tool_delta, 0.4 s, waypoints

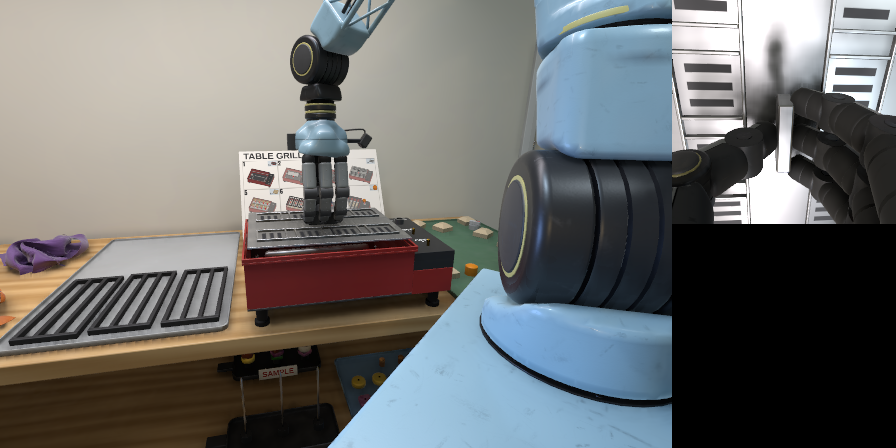R -27 187 691, 1 100 -7, 21 -7 -98, 5, tips 0 -15 175, 30 13 178, 0 14 178, -30 14 177. Base. Camera 372, 0 30 95, 100 0 0

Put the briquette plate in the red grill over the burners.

R499498513499502500495t500530483i500483493m500482492r500484492 B500500500
